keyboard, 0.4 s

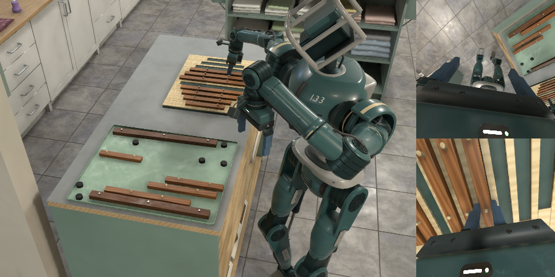R 91 1263 2084, -18 98 4, 23 0 97, 25. L 115 851 1043, 0 100 0, -50 0 87, 110. Base. Camera 1297, -1 63 78, 100 1 0

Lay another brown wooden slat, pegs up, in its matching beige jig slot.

R> a1 r2 z15
